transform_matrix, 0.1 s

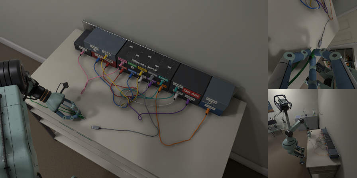R 350 187 39, 15 -84 -53, -80 -41 43, 10, tips 0 -12 146, 11 6 146, -11 7 146. Base. Camera 63 -262 1046, 46 24 -86, 48 -88 2
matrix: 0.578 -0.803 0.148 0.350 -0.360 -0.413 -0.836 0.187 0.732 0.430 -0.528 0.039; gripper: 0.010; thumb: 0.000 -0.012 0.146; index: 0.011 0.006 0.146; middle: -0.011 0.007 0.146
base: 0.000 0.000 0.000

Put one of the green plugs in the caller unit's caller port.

matrix: 0.580 -0.800 0.155 0.351 -0.348 -0.416 -0.840 0.187 0.736 0.433 -0.520 0.041; gripper: 0.000; thumb: 0.000 -0.008 0.144; index: 0.005 0.003 0.142; middle: -0.005 0.004 0.143
